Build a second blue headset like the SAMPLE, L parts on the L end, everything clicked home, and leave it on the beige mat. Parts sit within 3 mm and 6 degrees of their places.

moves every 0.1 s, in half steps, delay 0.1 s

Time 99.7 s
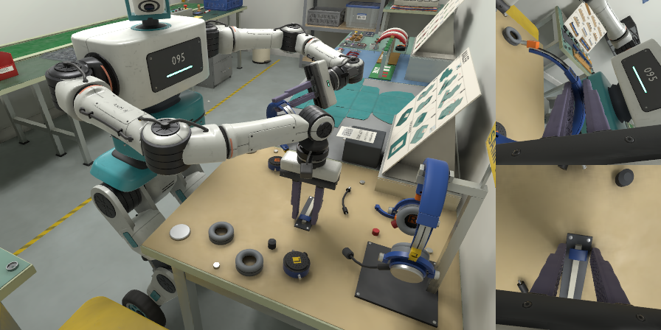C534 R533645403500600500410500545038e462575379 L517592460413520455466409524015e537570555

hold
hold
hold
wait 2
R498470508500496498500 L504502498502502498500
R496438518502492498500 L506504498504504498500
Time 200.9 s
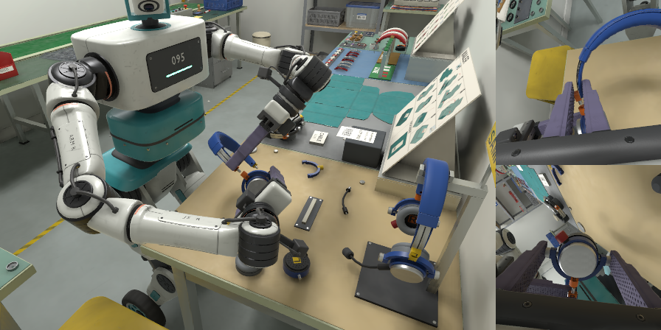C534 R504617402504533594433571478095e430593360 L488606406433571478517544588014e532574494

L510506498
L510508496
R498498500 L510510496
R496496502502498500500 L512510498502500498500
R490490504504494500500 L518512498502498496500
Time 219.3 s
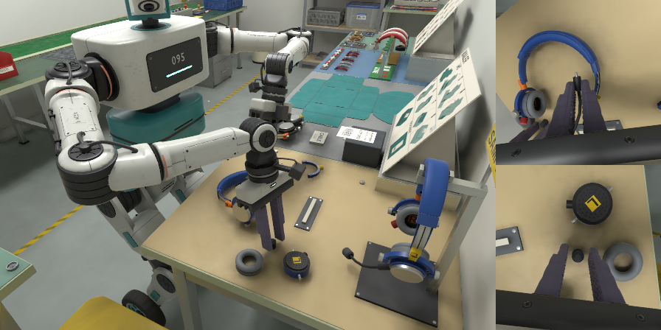C534 R512644382514598485428500431031e436574358 L508628441485592465565536567010e541570537

R500506500
hold
R500500500500500500468
hold
hold
hold
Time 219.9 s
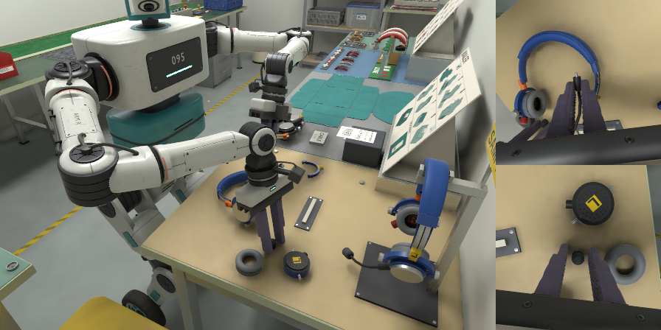C534 R513646382515598484428500430025e436575358 L508628441485592465565536567010e541570537

hold
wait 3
R504470508508502502500
R508440520516504506500
R514430538534506512500
R520432554550510518500
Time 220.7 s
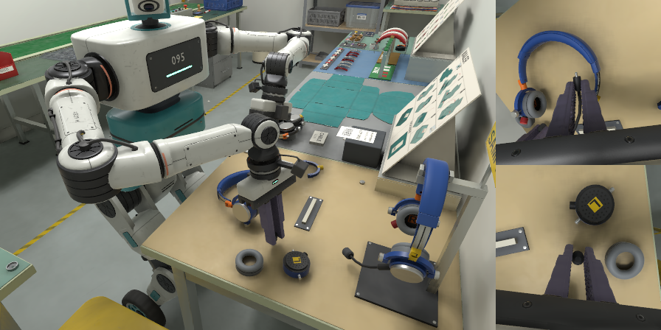C534 R513639384513599490427503432017e437573358 L508628441485592465565536567010e541570537

R524438560558510522500
R525446562558510522500
R523452564558512524500
R521452566556510526500
R521456576550508526500
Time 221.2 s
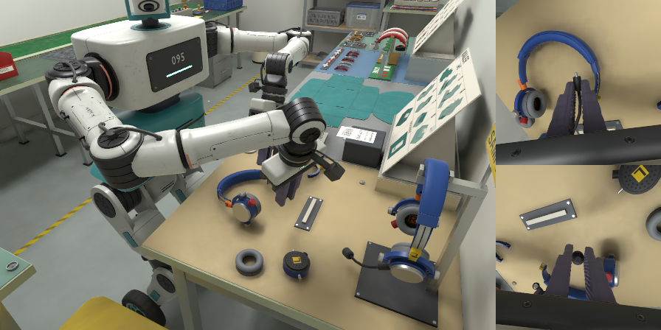C534 R519623400495591541418520446017e449572365 L508628441485592465565536567010e541570537

R519466584540506522500
R507488572522504512500
R496508550
R494512524
hold
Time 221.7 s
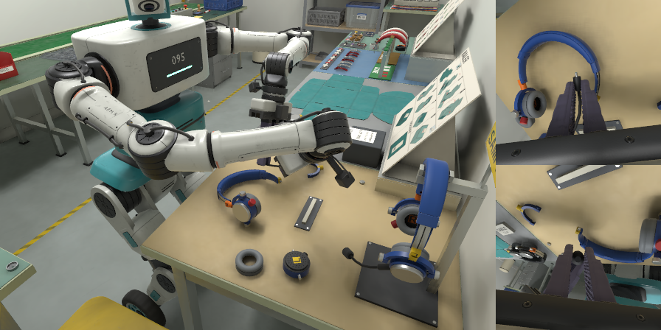C534 R522616419484573566413522456017e458575375 L508628441485592465565536567010e541570537

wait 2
R500500500
hold
R500500500502500500500
R498502502
R496504506
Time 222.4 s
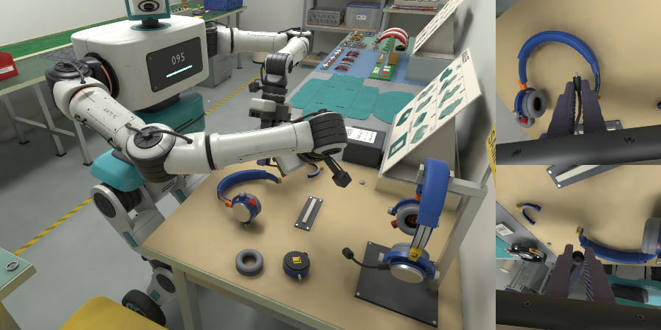C534 R522617420485573567413522456017e458576374 L508628441485592465565536567010e541570537

R496506508
R496508510
R496510512
R496510512 L500498498498500500500
R496508510502500502500 L502494494496498500500
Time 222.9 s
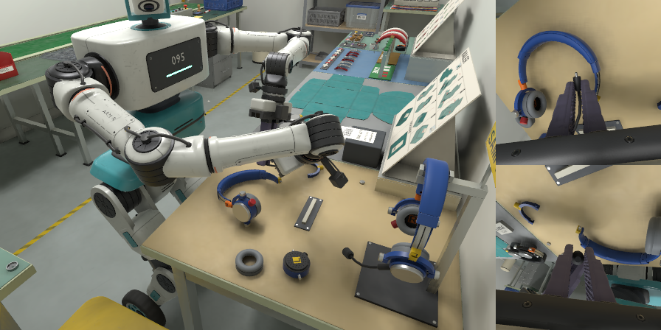C534 R521619423485573567413522456017e457578374 L508628441485592465565536567010e541570537

R496508512 L506488486494498498500
R494510516 L510484482492500496500
R494510516 L510480480490500496500
R494512516 L510480480488500496500
hold
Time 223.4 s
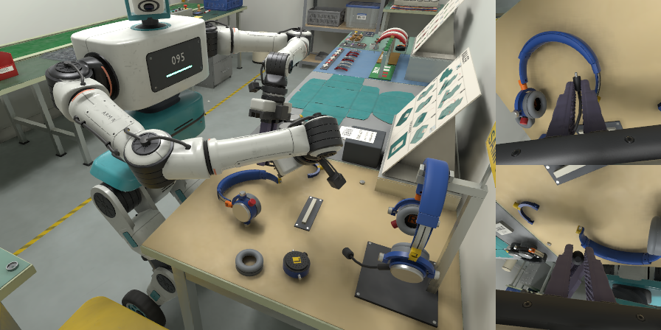C534 R521619423485572568412522457017e456578374 L508628441485592465565536567010e541570537

hold
R494508512 L508488486492498496500
R496506508 L506494492496498498500
R498504506500500500500 L506498498498500498500
R500502502500500500510 L504500500500500498500
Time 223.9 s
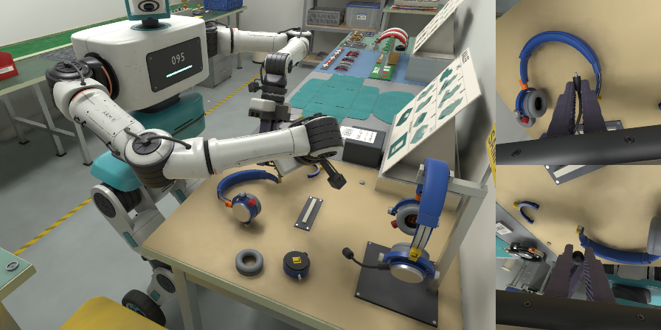C534 R521619423484572568413522457017e457578374 L508628441485592465565536567010e541570537

R500500500 L502500500
hold
hold
hold
hold
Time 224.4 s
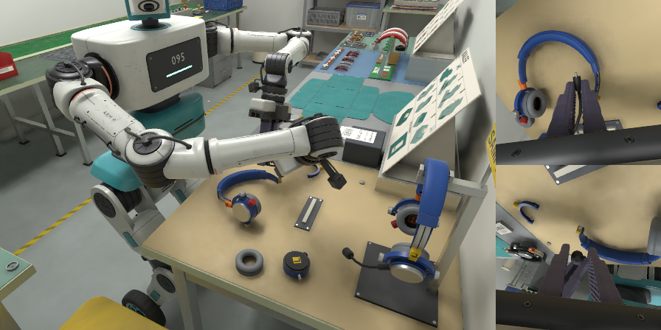C534 R521619423484572568413522457027e457578374 L508628441485592465565536567010e541570537

R500496496
R502478474498502500500
R504460450494506504540
R495462428482522514540
R485476418470538524540
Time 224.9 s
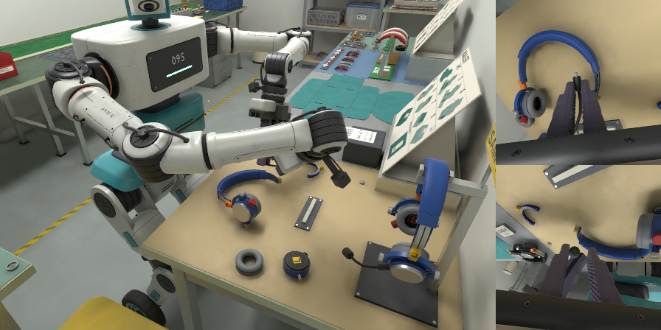C534 R521614416485574566410518460027e457575373 L508628441486592465565536567010e541570537

R479488420466544528540
R477498430466548528540e468464470
R475508438466550524529 Le500494498
R476510440468550520500
R474514444468552518500
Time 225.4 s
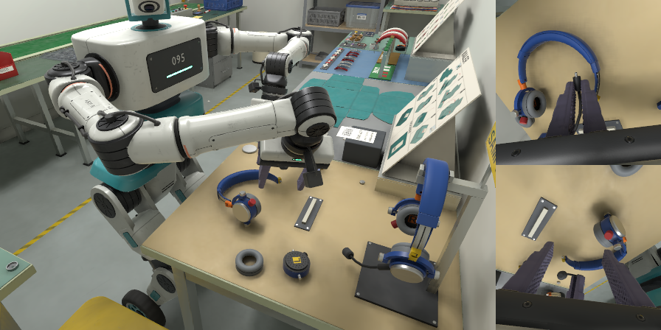C534 R515613396490589545401488503076e448565365 L508628441485592465565536567010e541570537

R474518446468554516500
R472520448470556514500
R472524450470556510500
R468532450470556506500
R466540452472558504500
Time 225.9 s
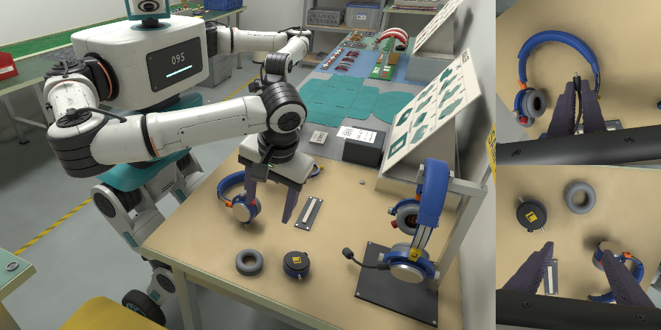C534 R507618381496598520419485556076e438561358 L508628441485592465565536567010e541569537

R464554456474558502500
R464564460476552500500
R472564472484534498500
R482556486492516498500
R492534494
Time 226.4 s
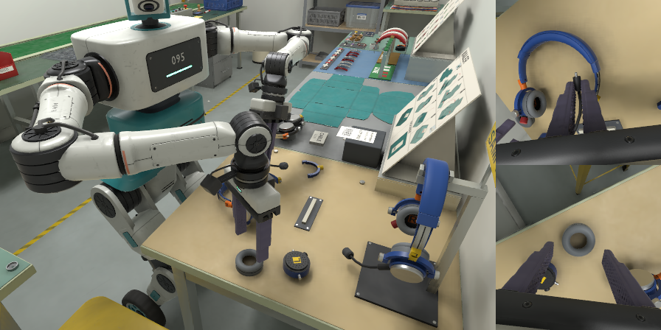C534 R499634371500600500451500587076e426564353 L508628441485592465565536567010e541569537

hold
hold
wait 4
R502498500
hold
hold
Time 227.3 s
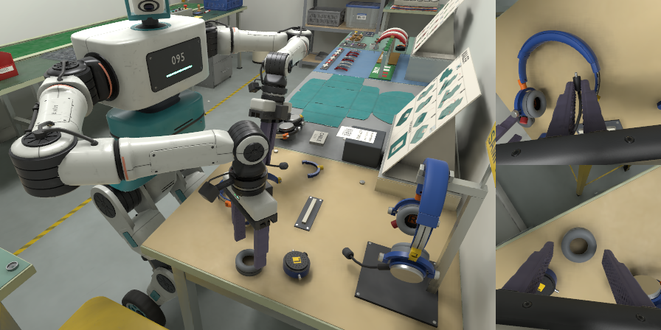C534 R498637370500600500451500587076e425566352 L508628441485592465565536567010e541569537

hold
R498528500
R498554500
R498552500502500502500
R500534500
R500516502
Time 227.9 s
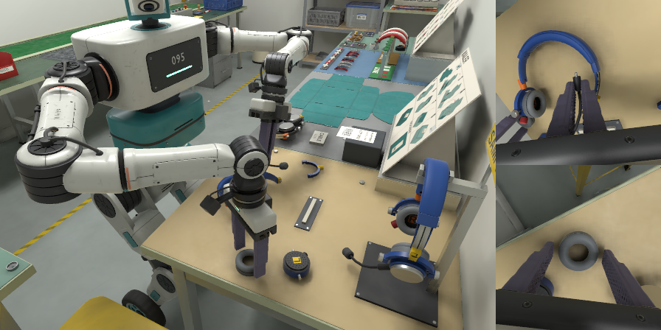C534 R498645370500600500452499587076e426569353 L508628441485592465565536567010e541569537

R500506502
hold
R500500500500500500468
hold
hold
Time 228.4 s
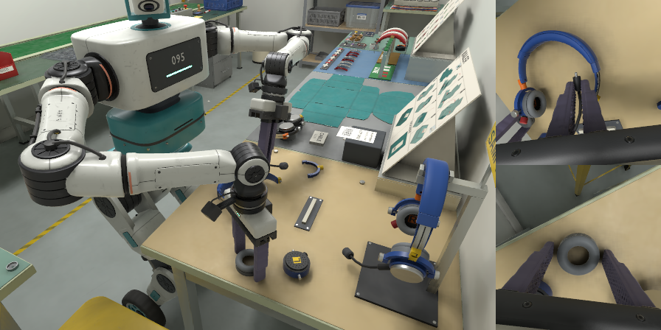C534 R498647371499600500451499587076e426571353 L508628441485592465565536567010e541569537

hold
hold
hold
hold
R512470498500506500500
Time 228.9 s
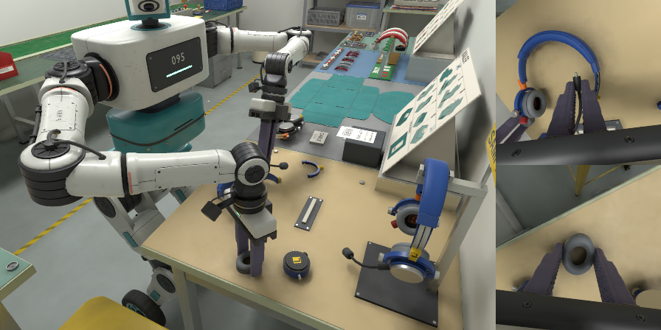C534 R498647371499600500452499587047e426570353 L508628441485592465565536567010e541569537

R528444496500518500500
R548442494500536500500
R564454491500554500500
R576462489498562500500
R578472491498558500500
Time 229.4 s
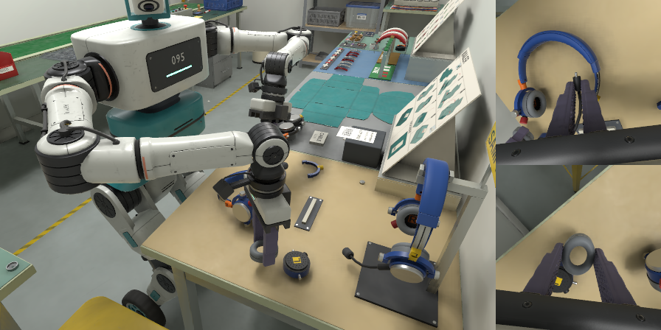C534 R508636369499600501476499597047e434566356 L508628441486592465565536567010e541569537

R568490491498538500500
R552508492498518498500 L500500500500500502500
R528512496
hold
hold
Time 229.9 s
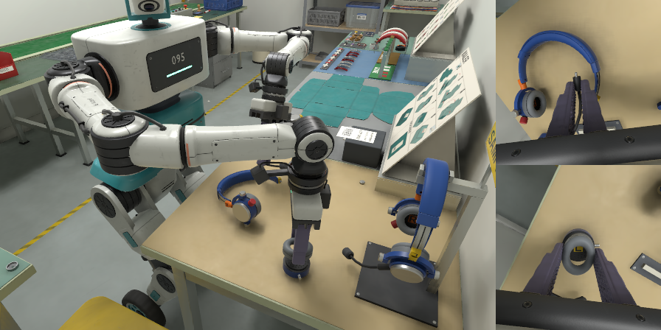C534 R523634367499600500507500600047e449565365 L508628441485592465565536567010e541569537

R498500498500500500500
R500502498
R498518500
R498534502502500500500
R498536500
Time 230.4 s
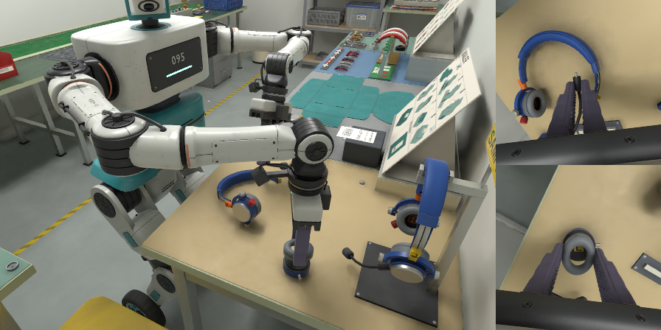C534 R523635367500600500507500600047e449566365 L508628441485592465565536567010e541569537

R498528498
R498522500
R496522500500500502500
R494530500500500504500
R492536500
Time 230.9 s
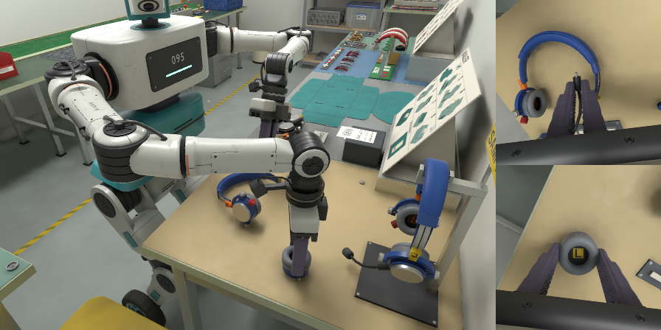C534 R523641367500600501507499600056e448569365 L508628442485592465565536567010e541569537

R492536500
hold
hold
hold
R494524500
R496508502502500502500
